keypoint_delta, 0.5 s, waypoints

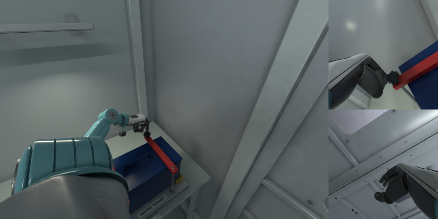R 568 434 -250, 53 85 -3, 75 -46 47, 30, tips 15 24 124, 21 69 125, 4 69 125. L -97 510 578, 31 94 15, -71 33 -62, 0, tips 21 -44 80, 17 -50 125, 6 -43 75. Base. Head 57 33. Camera 1460, 0 54 84, 100 0 0

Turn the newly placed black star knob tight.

R500500500501501499501501499t500500500i501499500m500499500 L522500472497500504496500506t500500500i501506499m500500500 B500500500 E497501
